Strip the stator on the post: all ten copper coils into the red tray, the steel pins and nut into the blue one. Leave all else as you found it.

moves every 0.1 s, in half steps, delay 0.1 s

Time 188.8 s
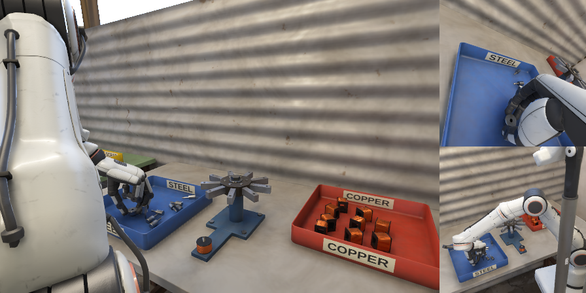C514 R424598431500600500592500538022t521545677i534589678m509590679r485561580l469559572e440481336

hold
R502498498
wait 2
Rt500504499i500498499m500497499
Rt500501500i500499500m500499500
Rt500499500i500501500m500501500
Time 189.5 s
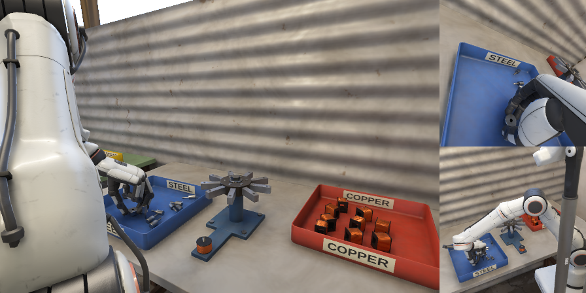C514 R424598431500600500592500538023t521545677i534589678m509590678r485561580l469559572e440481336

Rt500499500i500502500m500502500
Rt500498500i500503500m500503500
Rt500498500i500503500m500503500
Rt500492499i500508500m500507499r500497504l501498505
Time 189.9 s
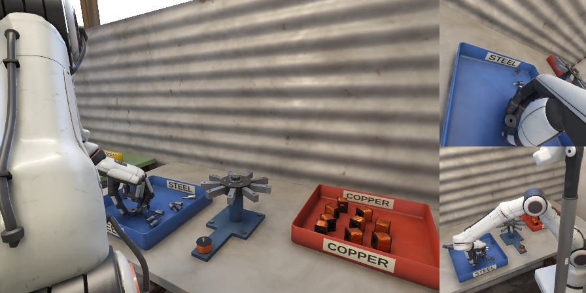C514 R424598431500600500592500538027t521543677i534591678m509592679r485561580l469559572e440481336

Rt500492499r501495505l500498504
Rr500498508l501498508
Rr500500505l501499505
R502488498r500499504l500500502
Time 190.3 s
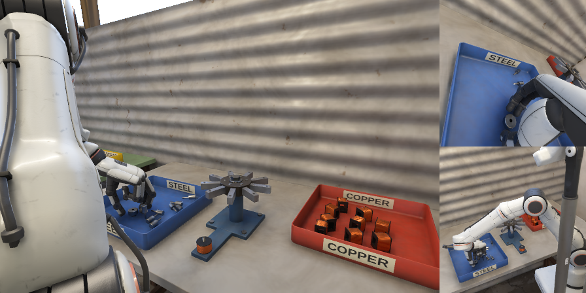C514 R424598431500600500592500538042t521535676i534599678m509599678r486557586l469557577e440481336

R502468498r500500503l500500502
R503440496500506500500r500500503
R505414495500514500500r500500503l501500502
R517412482500520500500r500500503l501500502
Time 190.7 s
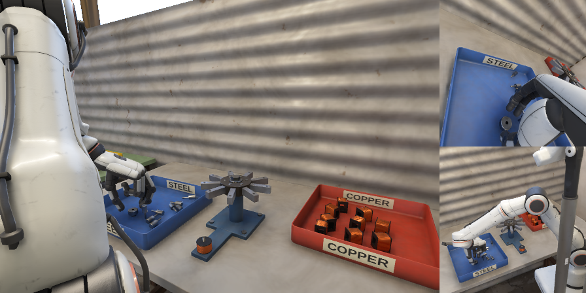C514 R424591431500600500593500537043t521534676i534599678m509599678r486557591l469556582e441479333

R540426466498526500500
R561452447498530500500l500499502
R575476435500532500500
R584490426500536500500
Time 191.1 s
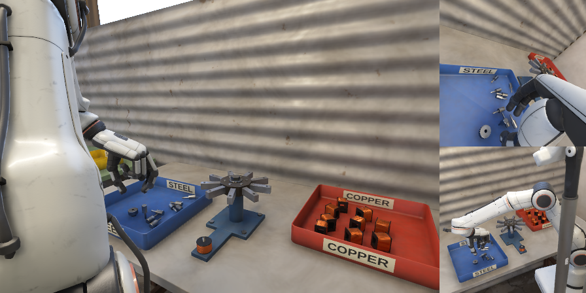C514 R432576424500600500598500519043t521534676i534599678m509599678r486557594l470556584e446474327

R586496426498536500500
R586500424498538500500
R584500426498536498500
R584500426496536497500
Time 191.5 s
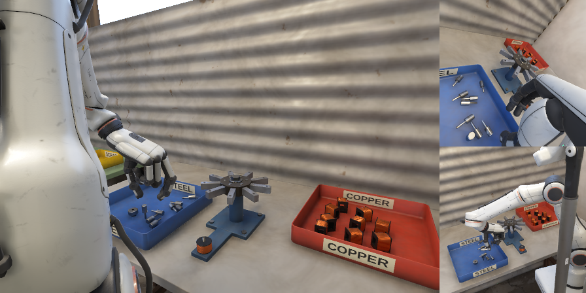C514 R450575409499600501600502493043t521534676i534599678m509599678r486557594l469555584e455469318

R584500426496536497500
R586500424498536498500
R586500424498534498500
R582506430498530498500
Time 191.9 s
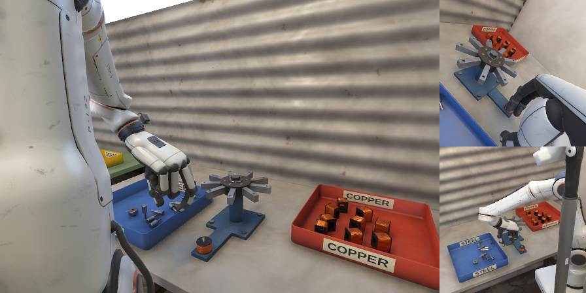C514 R470575392499600501593501464043t521534676i534599678m509599678r486557594l469555584e463465306

R576514439498528498500
R561534461498522498500
R542560488
R525570506496504497500
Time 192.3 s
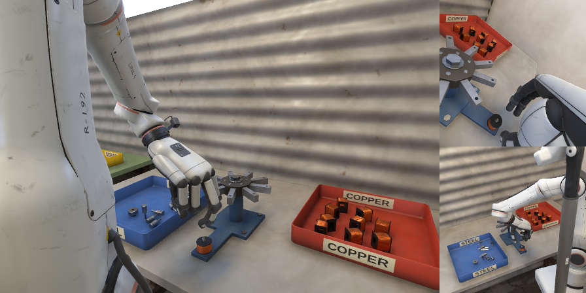C514 R483578382499600502586502449043t521534676i534599678m509599678r486557594l469555584e465464303

R515560508
R507548505
R504538501
R502524500
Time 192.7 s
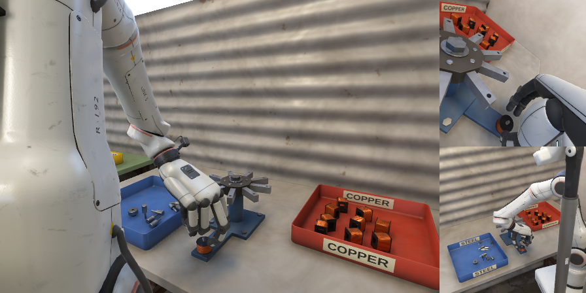C514 R487592383500600500585500448043t521534676i534599678m509599678r486557594l469555585e465466313

hold
hold
hold
R500500498
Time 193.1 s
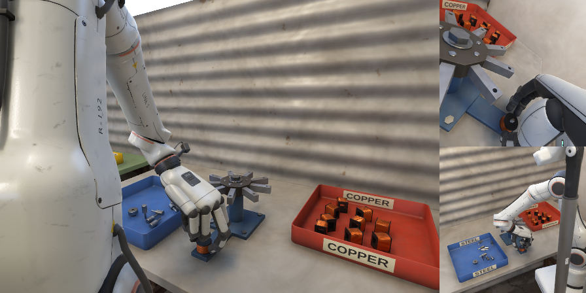C514 R487595384500600500585500448043t521534676i534599678m509599678r486557594l469555585e464467316

Rt500504500i500495500m500495500
hold
Ri500495500m500495500
Rt500503500i500495500m500495500
